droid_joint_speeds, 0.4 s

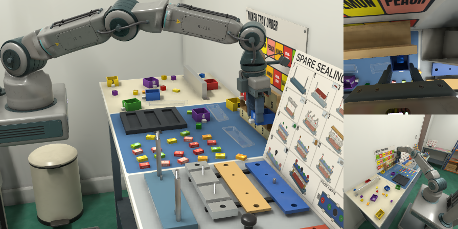R joints 36 66 18 39 -15 73 -26, 691 -355 94, 7 0 -100, 3 -100 0, 45. Torso joints 505. Base. Camera 206 -1472 558, 20 91 -36, 97 -22 -3

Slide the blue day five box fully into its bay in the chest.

[-0.04, 0.08, 0.00, -0.17, 0.00, 0.08, -0.01, 0.67, 0.000, 0.000, 0.000, 0.000]
